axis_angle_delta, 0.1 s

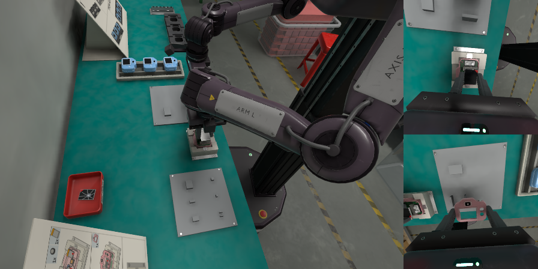R 344 -86 97, 0 0 -100, 16 -99 0, 71. L 309 106 65, -7 -8 -99, -99 -15 8, 30. Base. Camera 411 545 657, -12 -59 -80, -99 5 11

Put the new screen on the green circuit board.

right position: 0.0 0.0 0.0; rotation: 0.62 -0.67 0.40 0.1; gripper: 6.0
left position: 0.0 0.0 -0.3; gripper: 2.5
base: 0.0 0.0 0.0
